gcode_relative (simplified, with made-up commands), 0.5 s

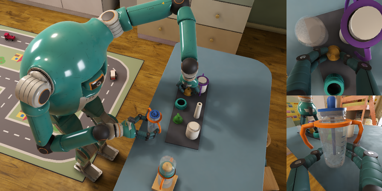R 454 6 839, 63 75 -21, 76 -65 1, 53, tips 0 -35 146, 12 35 147, -12 34 147. L 495 287 826, -1 26 -96, 100 -1 -2, 30, tips 0 21 146, 12 -23 147, -12 -27 147. Base. Camera 784 -602 1893, -34 54 -77, 84 54 0

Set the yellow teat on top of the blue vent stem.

T1 G91 G1 X0.0 Y0.0 Z0.0 A0.0 B0.0 C0.0 S37.6
T2 G91 G1 X0.5 Y0.0 Z-0.8 A0.0 B0.0 C0.0 S27.7
T2 M100 (thumb) 0.0 2.3 -0.4
T2 M100 (index) 0.0 -2.1 -0.2
T2 M100 (middle) 0.0 1.0 -0.3
